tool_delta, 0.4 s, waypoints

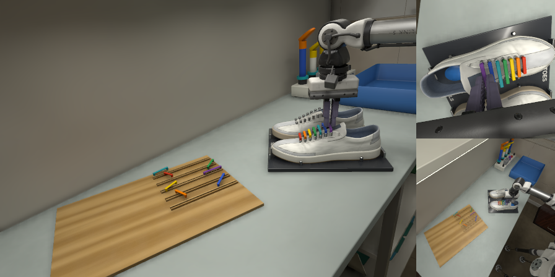R 293 296 674, -2 100 1, -98 -2 22, 5. Base. Camera 1212, -6 40 91, 99 14 0

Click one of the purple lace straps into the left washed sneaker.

R499501501501501500515 B500500500
